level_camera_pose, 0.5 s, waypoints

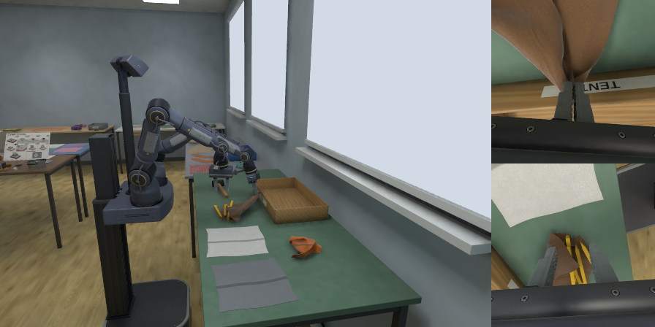R -116 487 1375, 1 99 10, -100 0 7, 42. L 61 585 1611, 25 97 -2, 5 0 100, 2. Base. Camera 688, 0 25 97, 100 0 0
R471622594501599510400500507042 L515646653525597498505500600002 B500500500

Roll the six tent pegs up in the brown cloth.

L512641652527596499504500600006
